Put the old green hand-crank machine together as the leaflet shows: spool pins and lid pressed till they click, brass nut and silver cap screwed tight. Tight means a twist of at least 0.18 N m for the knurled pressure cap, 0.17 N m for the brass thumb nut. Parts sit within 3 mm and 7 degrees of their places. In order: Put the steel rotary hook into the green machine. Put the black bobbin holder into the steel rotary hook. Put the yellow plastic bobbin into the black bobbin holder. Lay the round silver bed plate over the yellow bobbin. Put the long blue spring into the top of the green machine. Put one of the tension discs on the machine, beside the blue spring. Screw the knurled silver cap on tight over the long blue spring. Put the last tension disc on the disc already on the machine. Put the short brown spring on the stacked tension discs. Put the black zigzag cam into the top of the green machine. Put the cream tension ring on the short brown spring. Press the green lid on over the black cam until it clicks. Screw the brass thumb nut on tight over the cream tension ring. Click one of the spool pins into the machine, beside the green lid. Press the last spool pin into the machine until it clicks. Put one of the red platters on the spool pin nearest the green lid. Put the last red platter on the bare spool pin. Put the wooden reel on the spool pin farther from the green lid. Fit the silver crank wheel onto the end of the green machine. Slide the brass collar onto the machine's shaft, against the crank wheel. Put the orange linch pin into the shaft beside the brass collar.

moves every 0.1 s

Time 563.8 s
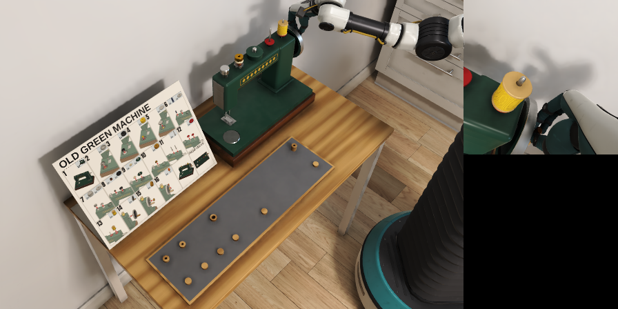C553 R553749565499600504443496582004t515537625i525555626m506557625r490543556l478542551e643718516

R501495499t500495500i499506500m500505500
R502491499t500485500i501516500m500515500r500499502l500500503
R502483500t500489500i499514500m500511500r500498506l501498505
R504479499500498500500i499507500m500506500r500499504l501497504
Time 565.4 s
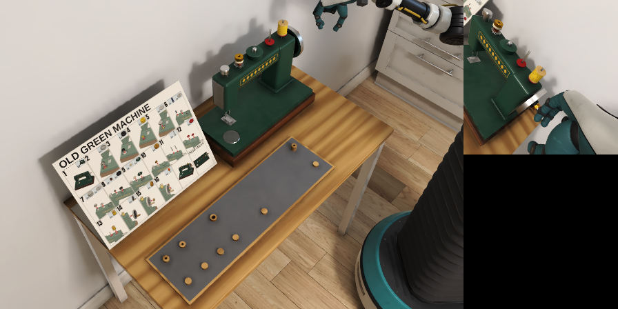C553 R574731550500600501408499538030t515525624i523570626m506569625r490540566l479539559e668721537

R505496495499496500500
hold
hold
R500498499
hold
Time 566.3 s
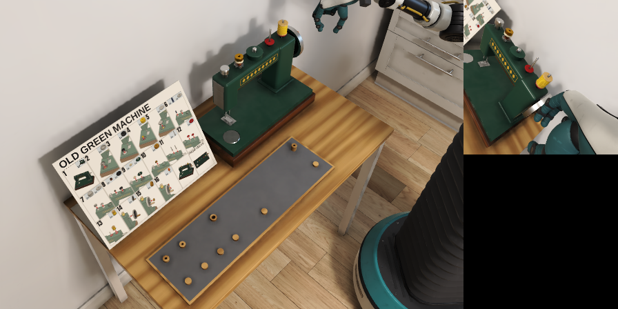C553 R573730546499600500405499532030t515525624i523570626m506569625r490540566l479539559e664721536

B536520534
B540523538
B543524540
B543524540
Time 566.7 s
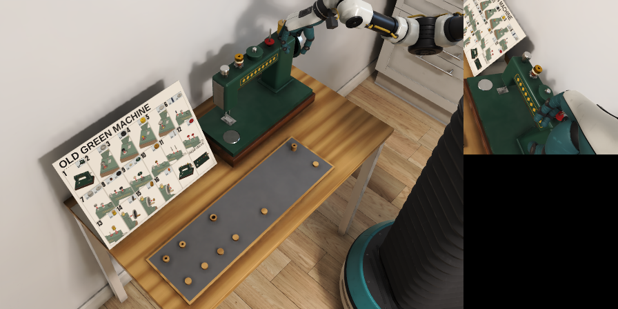C553 R542731518500600500402500521030t515525624i523570626m506569625r490540566l479539559e636721521

B539522537
B534519534
B528515527
B520510519
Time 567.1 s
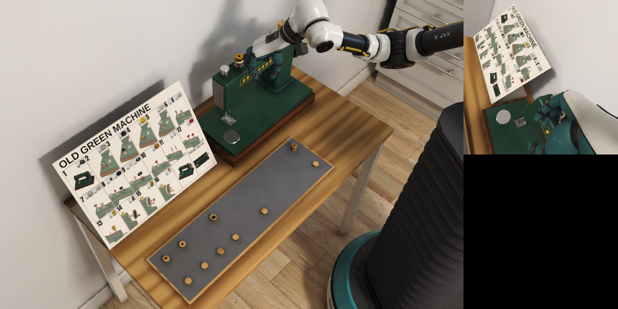C553 R520731493500600500401500511030t515525624i523570626m506569625r490540566l479539559e614720507

B510505509
hold
hold
hold
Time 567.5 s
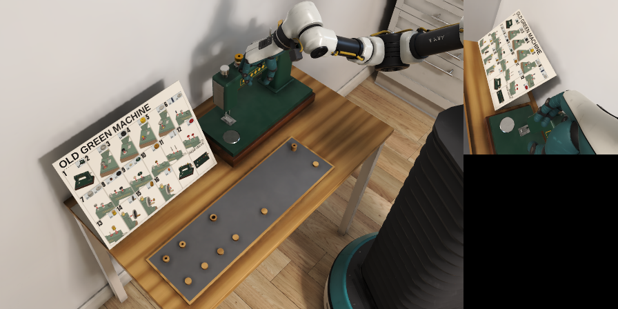C553 R518730490500600500400500509030t515525624i523570626m506569625r490540566l479539559e611720505

hold
hold
hold
hold
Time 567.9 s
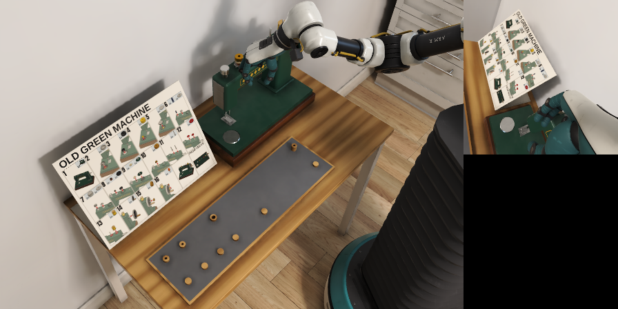C553 R517731489500600500400500509030t515525624i523570626m506569625r490540566l479539559e611721503

hold
hold
hold
R494494503500498500500t500498500i500502500m500502500
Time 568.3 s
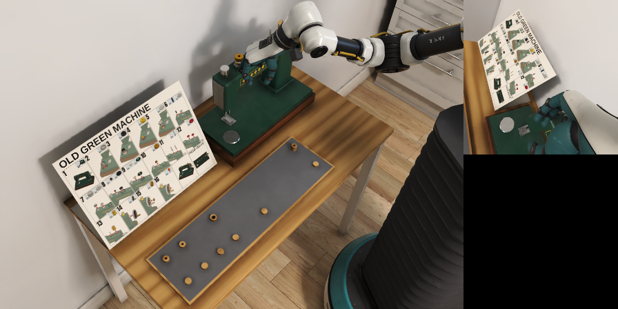C553 R517730490500600500400500509030t515525624i523570626m506569625r490540566l479539559e611720504

R485490508500495500500
R473486515500491500500
R466485520500489500500
R462487526500488500500
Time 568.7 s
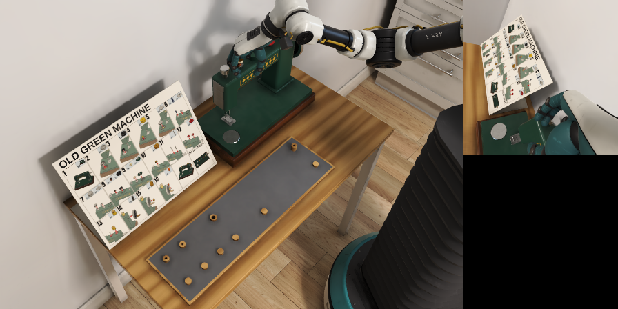C553 R508726495501600500400501498034t515523625i523572626m506571625r490540566l479539559e603715503

R463492528500488501500
R471500525501490501500
R480507518501492501500
R490513509
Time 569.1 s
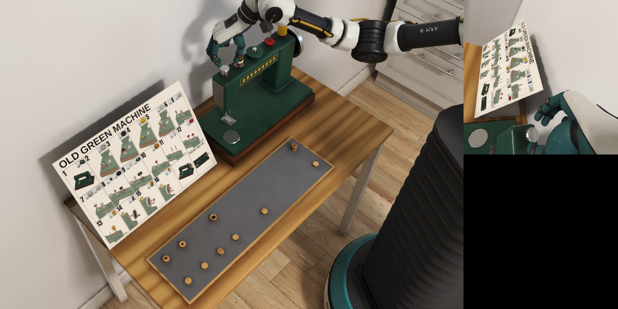C553 R495726505501600500401501484034t515523625i523572626m506571625r490540566l479539559e593707500

R497515503
R502517500
R502515499
R502512499
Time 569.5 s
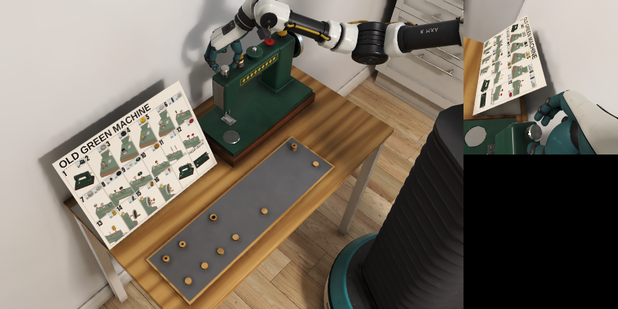C553 R494733507500600500402500483034t515523625i523572626m506571625r490540566l479539559e593708500

R501507499
R501503499
hold
R502498499
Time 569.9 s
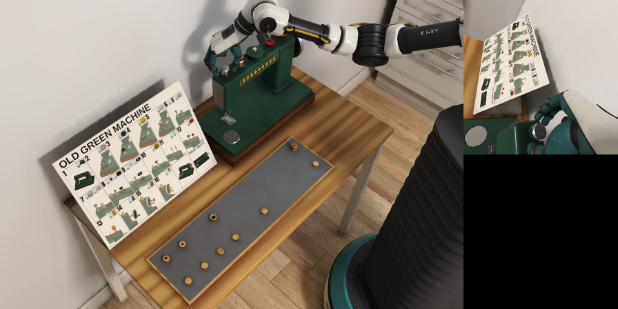C553 R494736506500600500402500483034t515523625i523572626m506571625r490540566l479539559e594709499

hold
hold
hold
Rt500506500i500494500m500495500
R501497499500501500500
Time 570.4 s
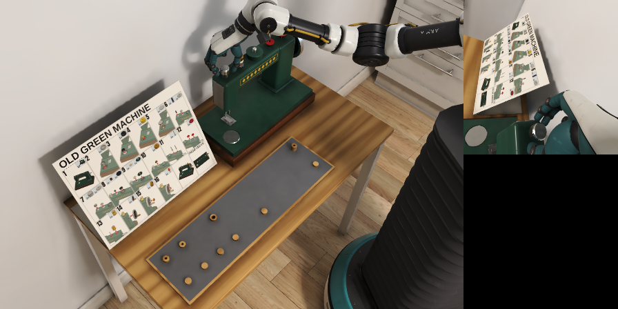C553 R494736506500600500401500483031t515524625i523570626m506570625r490540566l479539559e594709499

Rt500506500i500494500m500495500
Rt500505500i500494500m500495500
Rt500500499i500494500m500495500
R501498499500501500500t500501500i500498500m500499500
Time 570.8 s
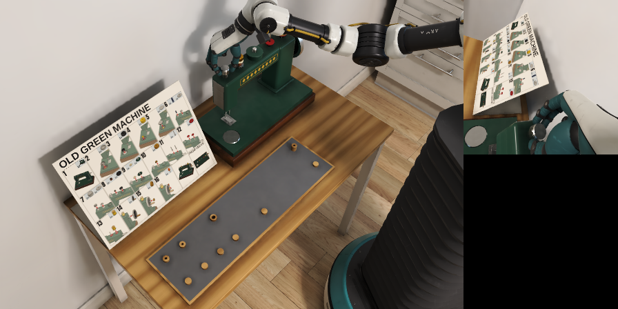C553 R494736506500600500401500484022t515528625i524564626m506564626r490540566l479539559e594709499

R502498499500505500500t501513497i499494498m500495498r500500499l500500499
R502498499500510500500t503526492i498489496m499491496r500500497l500500497
R502498499500513501500t504533487i498485494m499486494
R501498500500514501500i498485494m499486493r500500497l501500497
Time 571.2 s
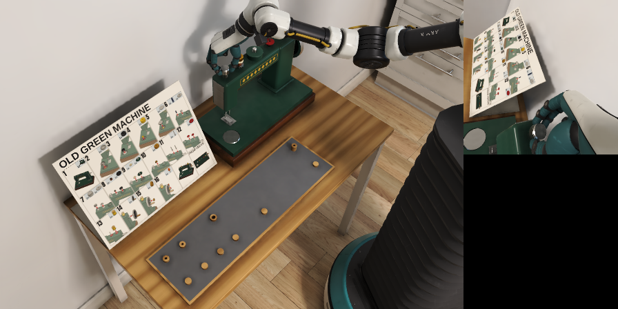C553 R494736506500600500400500495018t513530624i524562626m506564625r490540563l479540557e594711498

R501498500500514500500t506532487i497484494m500485493r500500497
R501498500500514500500t508532487l501501498
R501497500501514500500m499484493r500500497l500500498
R501498501501514500500
